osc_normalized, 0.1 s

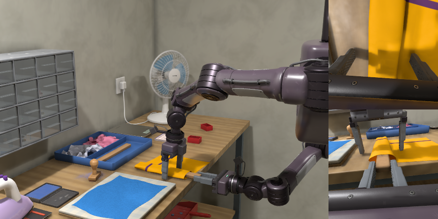R 464 -62 831, 99 -10 -1, -10 -99 -1, 27. L 572 -67 837, 8 -1 -100, -12 -99 0, 104. Base. Camera 75 1174 1405, 38 -89 -24, -92 -39 -1

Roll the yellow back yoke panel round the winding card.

[0.001, -0.013, -0.001, -0.006, 0.000, 0.015, 0.62, -0.001, -0.007, 0.000, 0.000, 0.001, 0.014, -0.89, 0.000, 0.000, 0.000]
